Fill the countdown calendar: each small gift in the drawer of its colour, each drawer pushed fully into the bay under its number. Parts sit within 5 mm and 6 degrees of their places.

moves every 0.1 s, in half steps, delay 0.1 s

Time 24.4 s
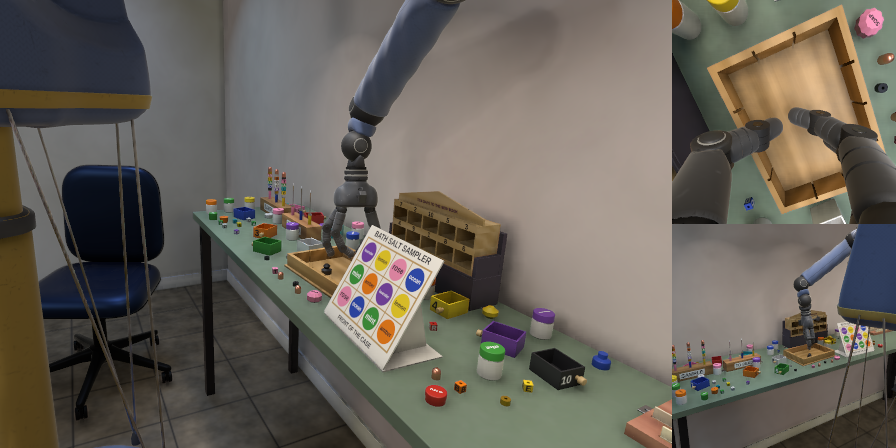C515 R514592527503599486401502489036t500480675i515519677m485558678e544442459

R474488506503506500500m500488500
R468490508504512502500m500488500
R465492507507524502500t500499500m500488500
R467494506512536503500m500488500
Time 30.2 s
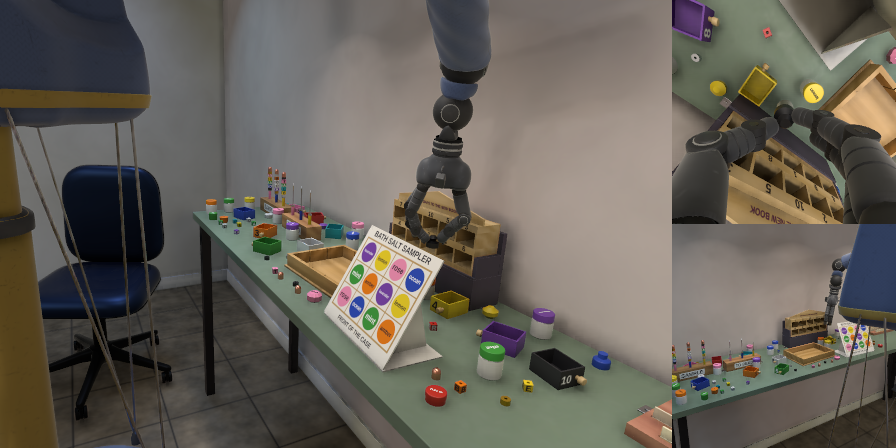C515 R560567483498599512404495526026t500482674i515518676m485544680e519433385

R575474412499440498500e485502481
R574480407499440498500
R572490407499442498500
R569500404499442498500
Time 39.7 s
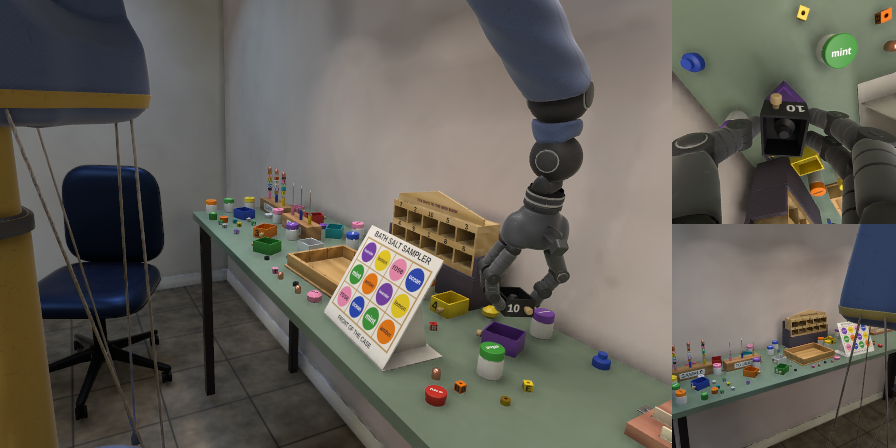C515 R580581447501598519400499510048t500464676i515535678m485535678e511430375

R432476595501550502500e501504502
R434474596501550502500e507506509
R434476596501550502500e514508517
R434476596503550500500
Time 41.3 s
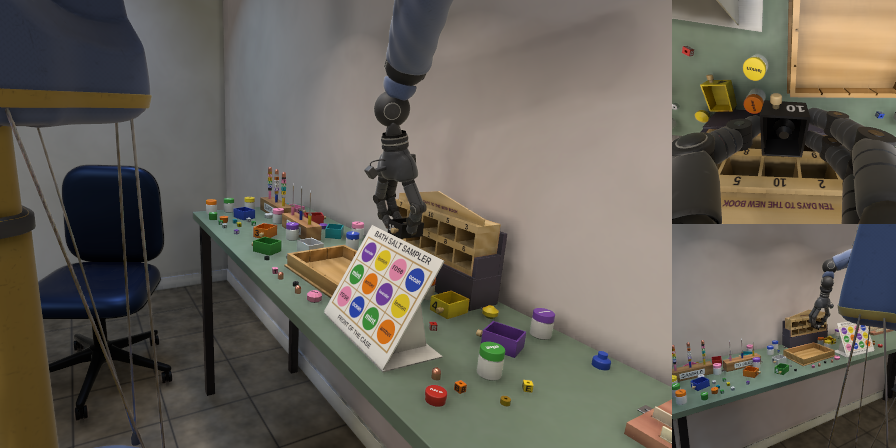C515 R542568509520597511452499587048t500464676i515535678m485535678e529435402

R521496514
R517496512
R508496507
hold
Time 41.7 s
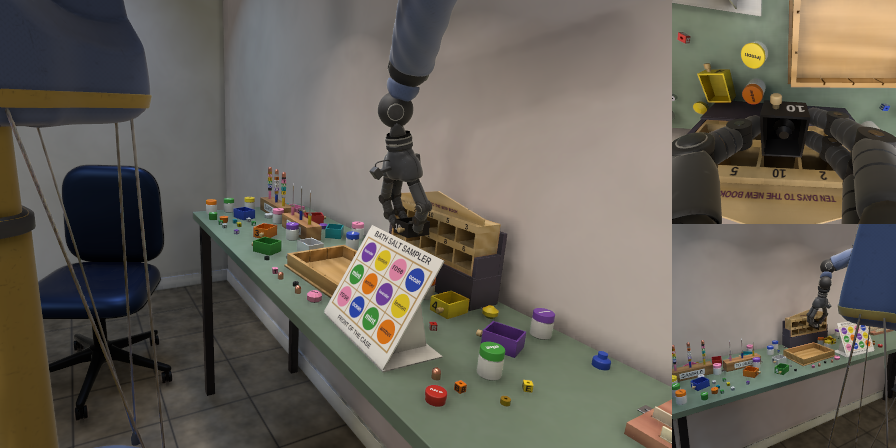C515 R546568511520597512451500587048t500464676i515535678m485535678e530435404

hold
hold
R500496500
R503496500502502499500
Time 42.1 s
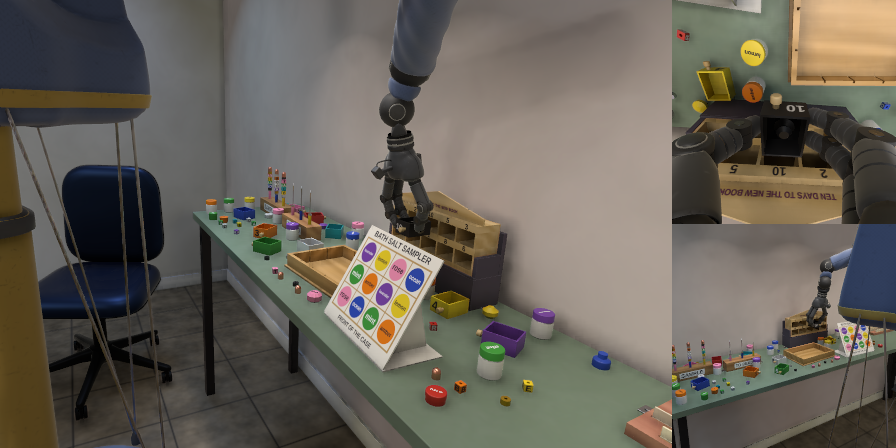C515 R546567511521597512451500587048t500464676i515535678m485535678e530435404

R507496502
R507496502
R507494505
R505494503
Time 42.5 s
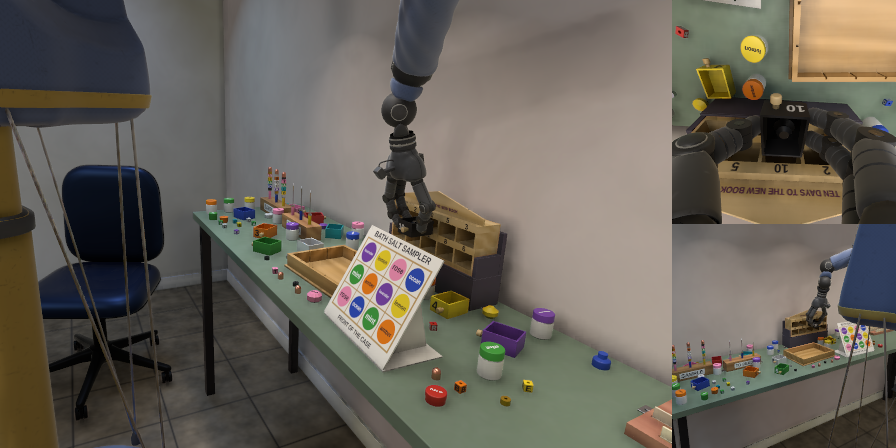C515 R548567512521597512452499588048t500464676i515535678m485535678e530435404

R505494503
R505496503
R507496505
R505496503
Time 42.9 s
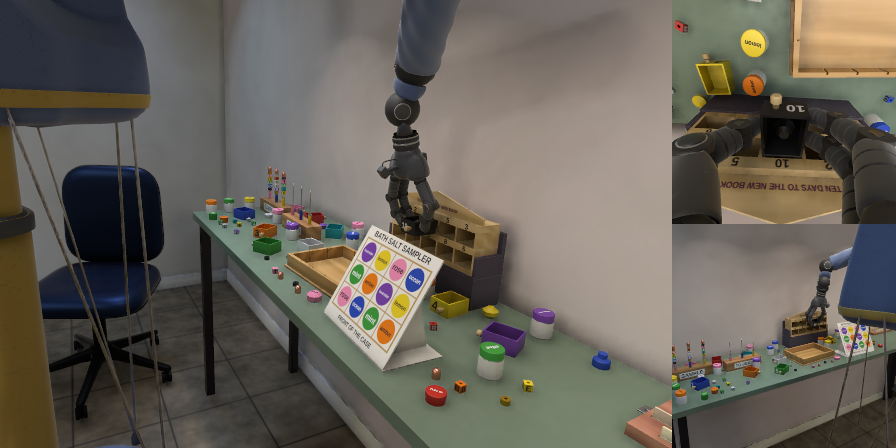C515 R550567513521597512452499588048t500464676i515535678m485535678e530435405

R505496503
R507496505
R507496505
R507496505
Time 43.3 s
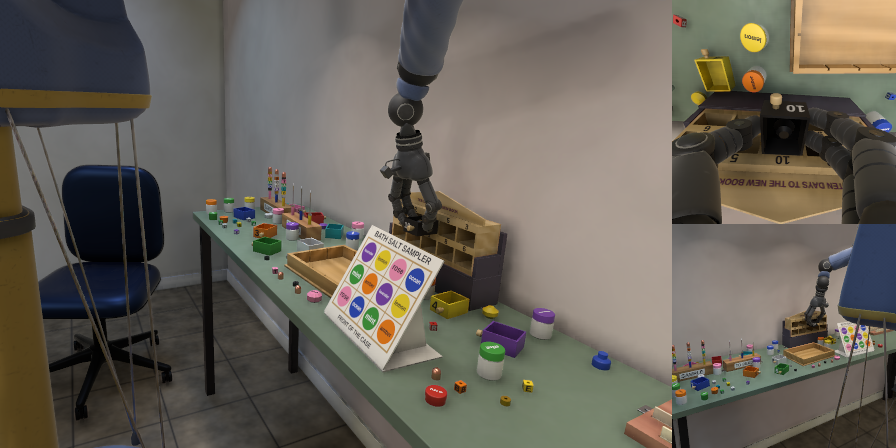C515 R552567513521597512452499588048t500464676i515535678m485535678e531436406

R504496505
hold
R497496500
hold
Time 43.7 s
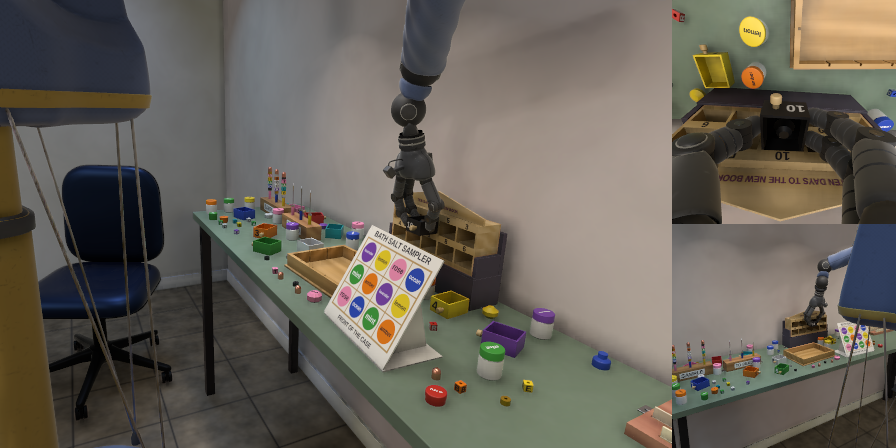C515 R553567514521597512452499588048t500464676i515535678m485535678e531436406

hold
Rt500507499i500494499m500495499
Rt500501500i500499500m500499500
Rt500499500i500502500m500502500
Rt500498500i500503500m500503500
Rt500497500i500504500m500504500
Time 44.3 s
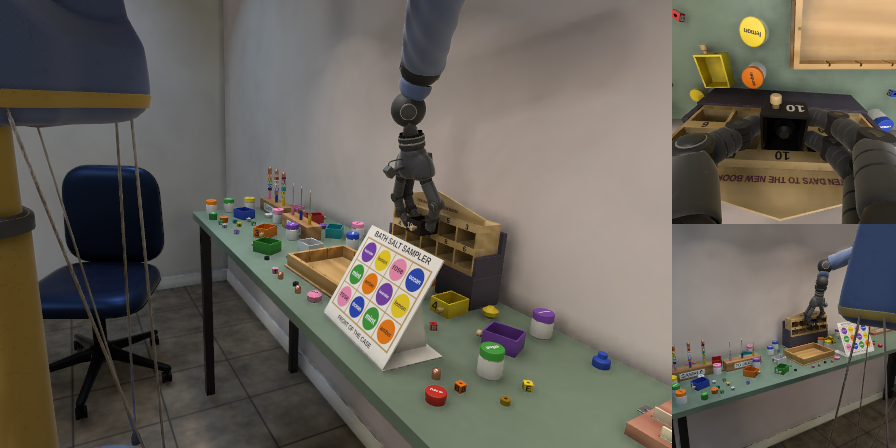C515 R553567514521597512452500588052t500462677i515537678m485537678e531436406

hold
Rt500497500
hold
R492496496
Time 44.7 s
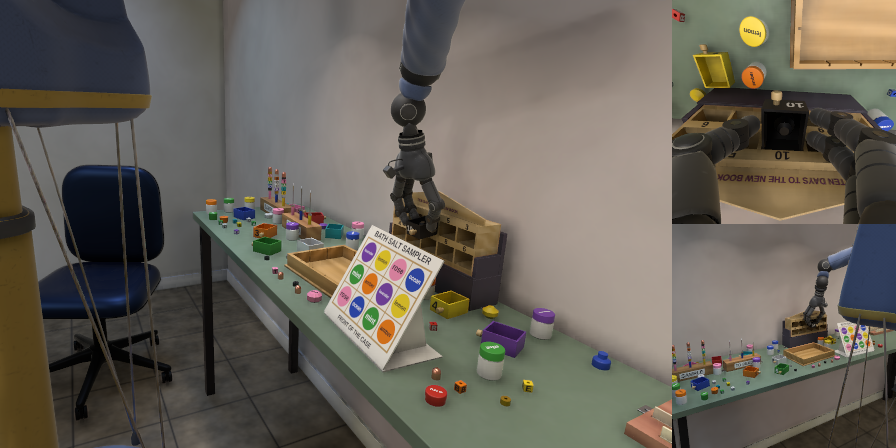C515 R553567514521597512452499588058t500459677i515540678m485540678e531436406

R480492491
R460492478
R438494467
R434498463
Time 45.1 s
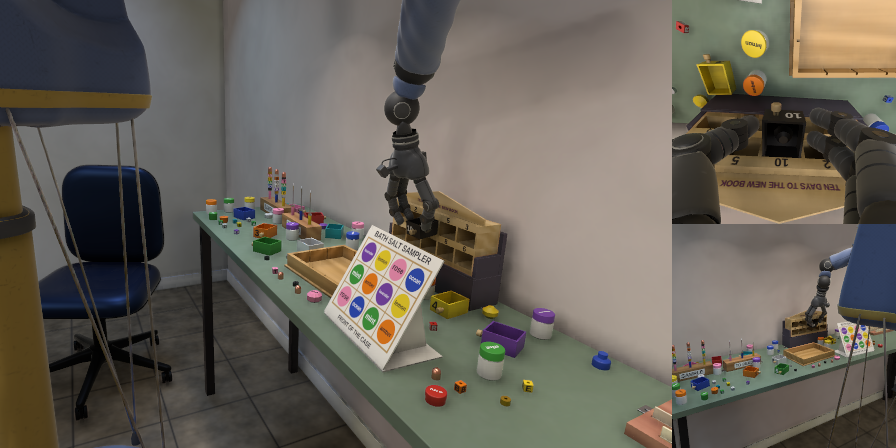C515 R544566509521597512452500588059t500459677i515540678m485540678e529435402

R448502467500500497500
R474508464
R499512454
R517512448500500500500
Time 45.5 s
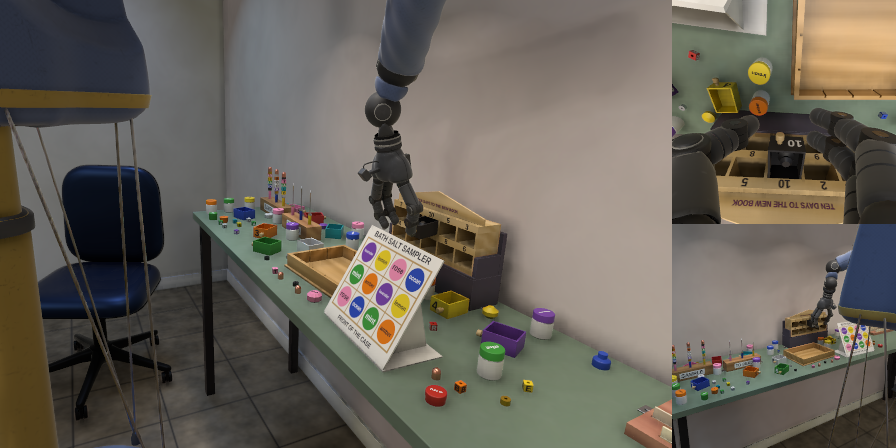C515 R540569500523597512452500588059t500459677i515540678m485540678e525434395

R525510454502500499500
R526504474
R526500497
R527496514
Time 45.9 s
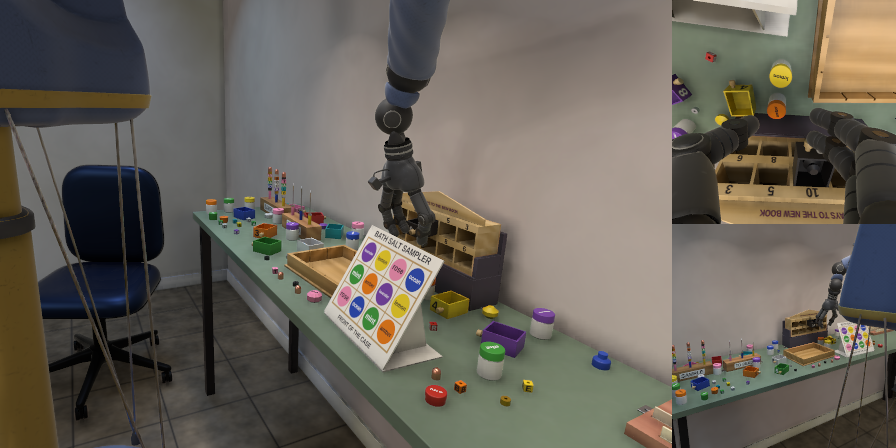C515 R546570496523596513452500588059t500459677i515540678m485540678e523433390

R527496517
R529496518
R529498518
R531498516
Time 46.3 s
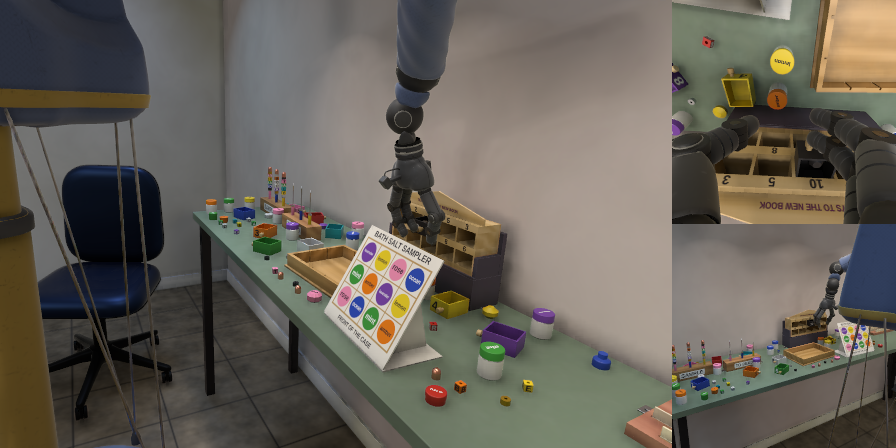C515 R552570500523597513451500587059t500459677i515540678m485540678e524434393

R530498515
R525496516
R520496515
R513496510
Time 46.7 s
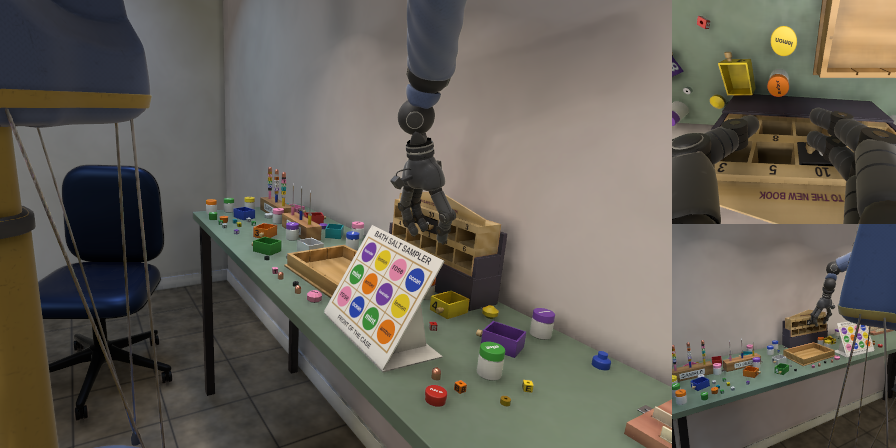C515 R557570503522597513451500587059t500459677i515540678m485540678e526434397

hold
R506496501m500500501
hold
hold
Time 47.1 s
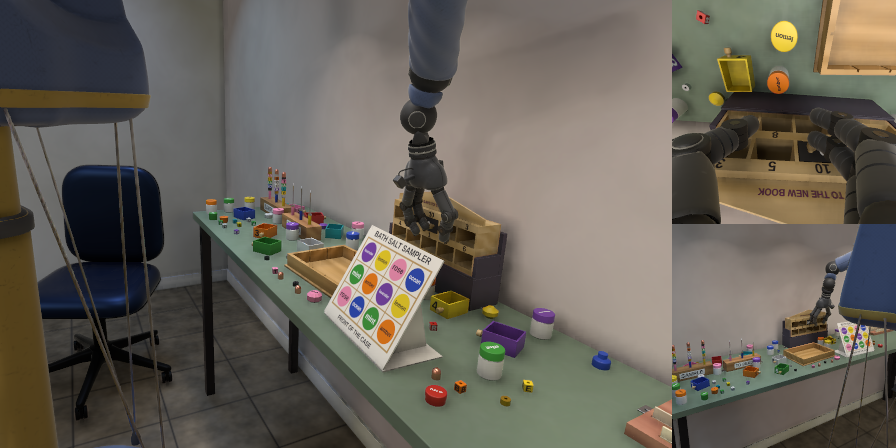C515 R558570503522597513451500587059t500459677i515540678m485541678e526435397

R496498495t500509500i500492500m500491500
R488498484t500512500i500488500m500488500
R485502466t500512500i500488500m500487500
R488506446t500511500i500488500m500487500
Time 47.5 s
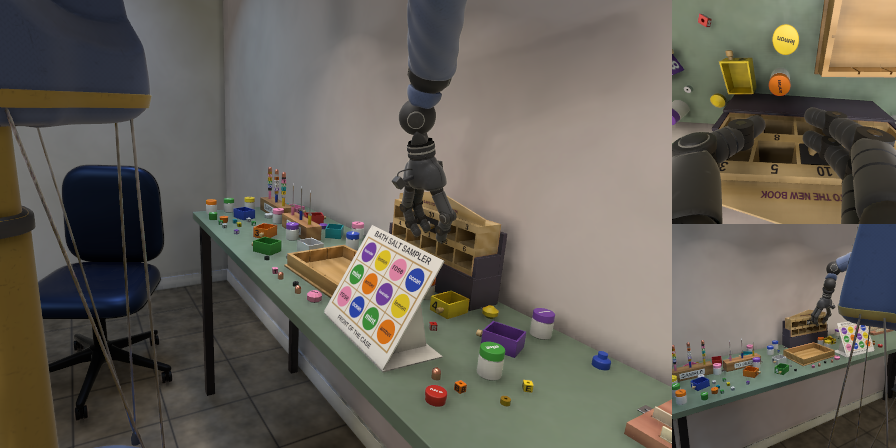C515 R556571498523596513452500588035t500471677i515528678m485529678e525434394

R504510428500496500500t500504499i500498499m500497499
R524516412501492502500t500510497i500493498m500493498
R547520401502488503500t500502500i500498500m500498500
R564524398502482503500t500508498i500493499m500493499
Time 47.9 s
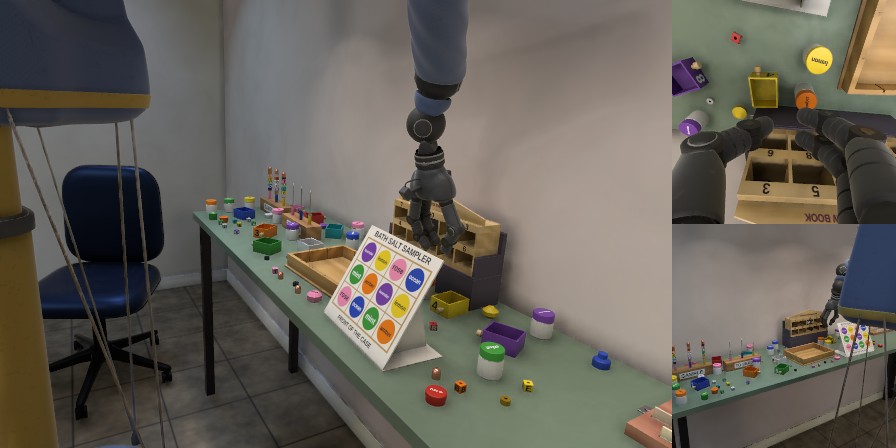C515 R562574482521597514447499585021t500479675i515522677m485523677e517430383

R575524399502480503500t500498502i500499501m500499501e473490463
R582522404504480505500t500503499i500498499m500497499e485496478
R587522410504478505500t500496501i500501501m500501501e497500492
R590520413502478503500i500501501e507504509
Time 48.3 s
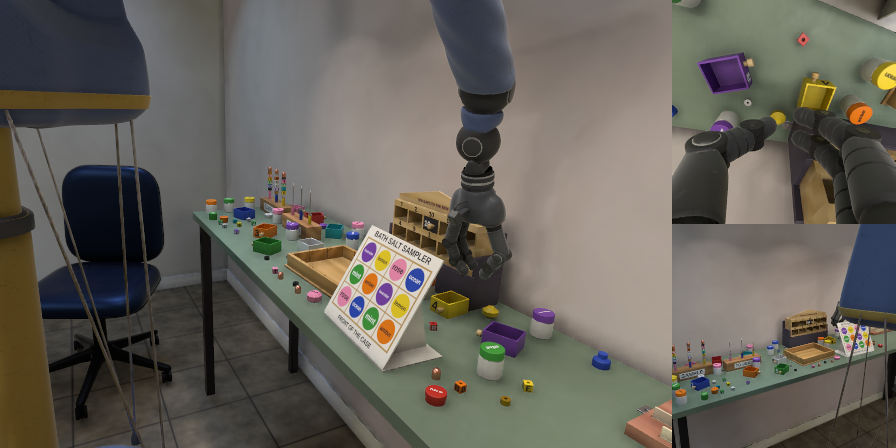C515 R579580461515597519435495575018t500480675i515520677m485520677e513428377

R593522418502480503500t500497501
R599520421502480503500
R604520428500480503500
R606520434500480503500
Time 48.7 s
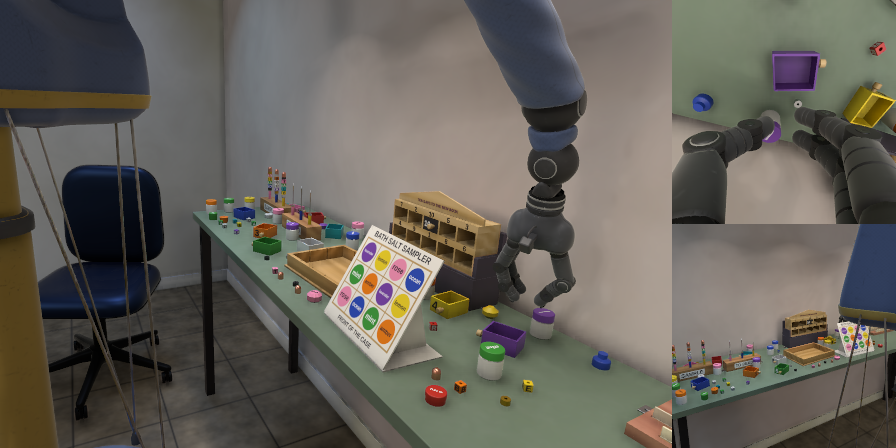C515 R601586444508597523424491564022t500477676i515521678m485522678e518431384

R601520440500484503500
R593522449500488500500
R574526461499492498500
R553530473499496498500
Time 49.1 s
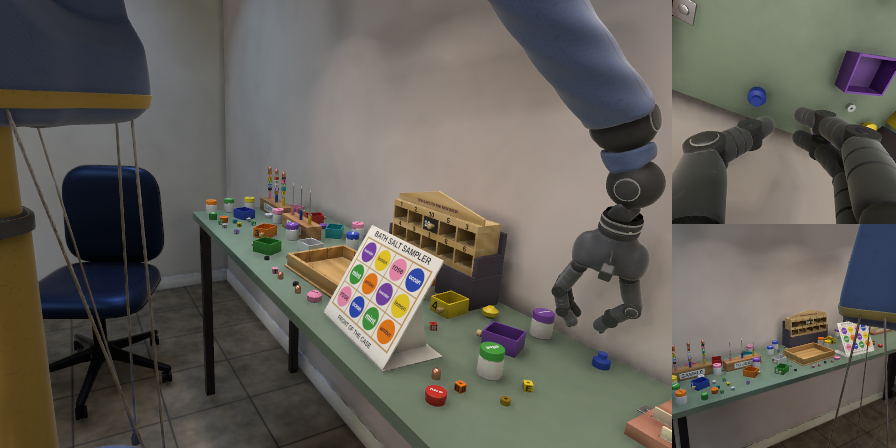C515 R622592432503597524417488555022t500477676i515521678m485522678e527439398

R529526485
R509522493
R500510497
R496502501499500498500
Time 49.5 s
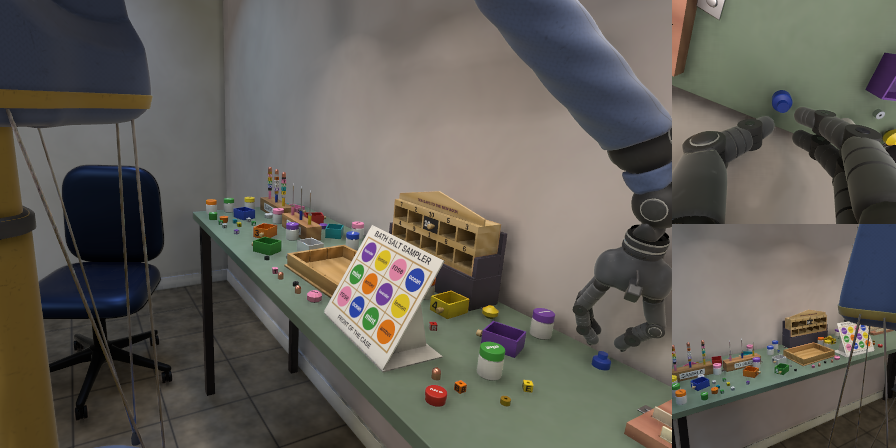C515 R625597431503597524417489555022t500477676i515521678m485522678e530444404

hold
hold
R495500494
R493504488
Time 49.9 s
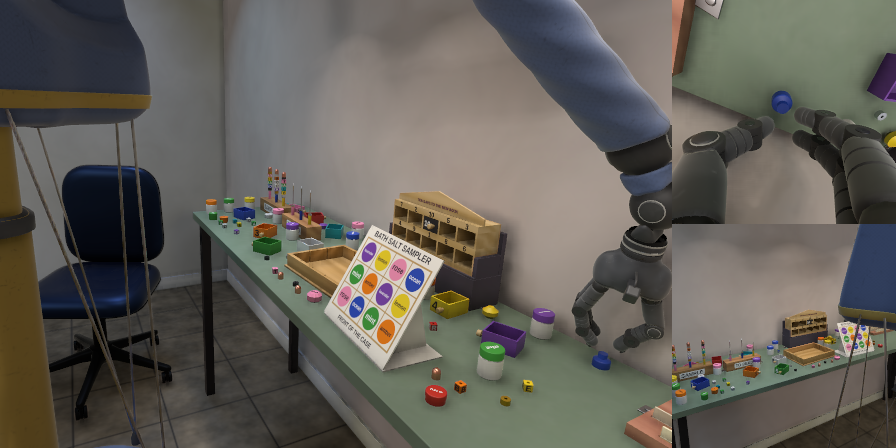C515 R625597430503597524417489555022t500477676i515521678m485522678e530444404

R494510489e512518524
R496516495498500501500
R498516501
R496516501
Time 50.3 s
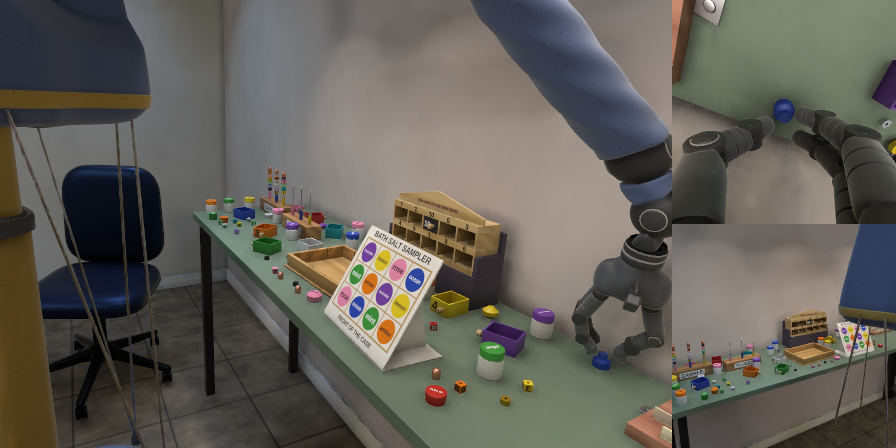C515 R625601429502597523417489555022t500477676i515521678m485522678e531446407

R496508501
hold
hold
hold
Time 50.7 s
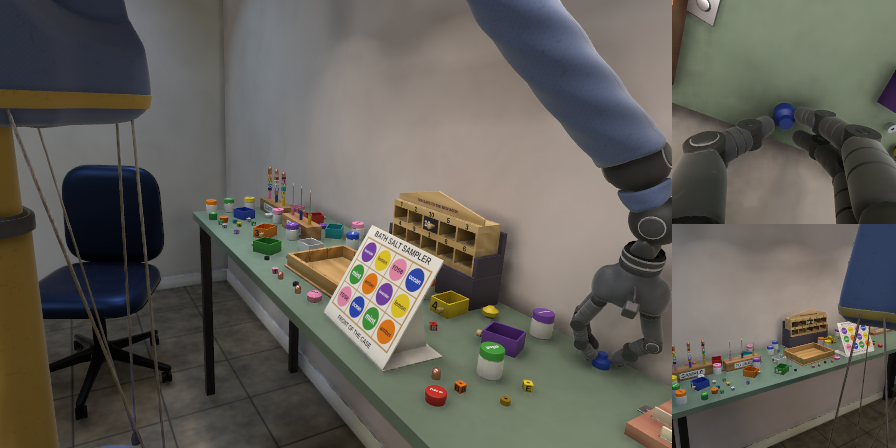C515 R625603429503597523417489555022t500477676i515521678m485522678e531446408

Rt500502501i500498501m500502500
R497496500t500507498i500495499m500505502
Rm500505501
Rt500507497i500495498m500505501
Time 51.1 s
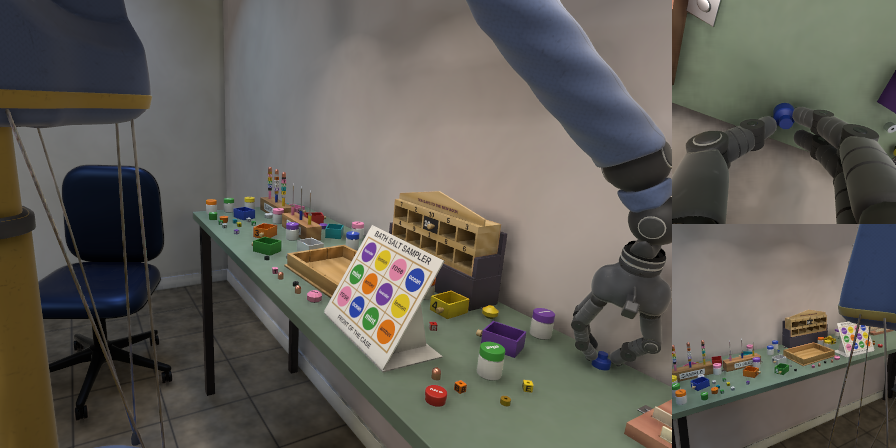C515 R625603429503597523417489555017t500482675i515518678m485525679e531447408

Rt500506498i500495498m500504501
Rt500505498m500505501
Rt500505498
Ri500495498m500504500
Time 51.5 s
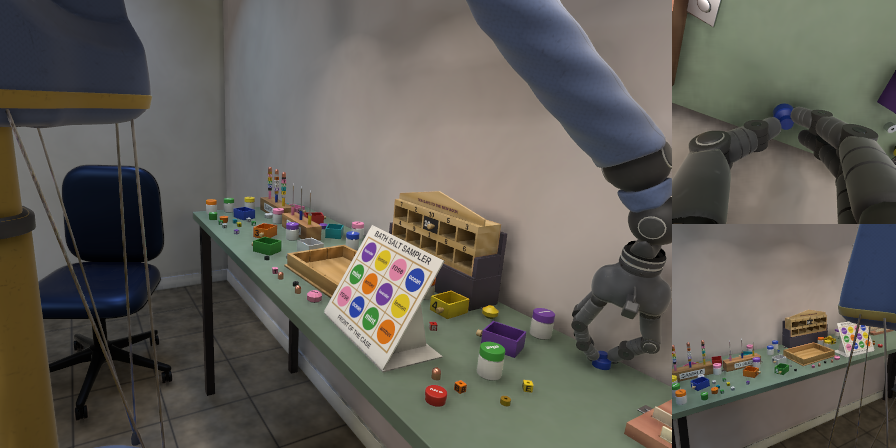C515 R625603429503597523417489555016t500486674i515518678m485531680e531447408

Rm500503500
Rm500503500
Rm500504500
hold
R497494500
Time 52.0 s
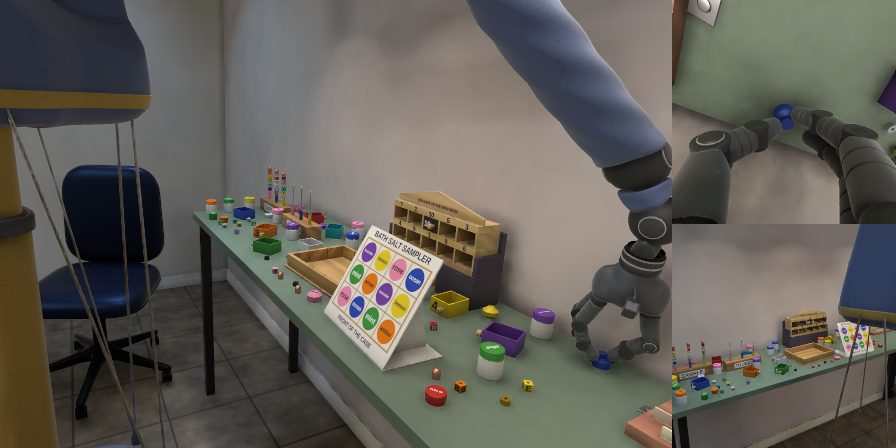C515 R625603429503597523417489555018t500486674i515518678m485536680e531447408

R496486501
R494476502
R483460508
R470446517
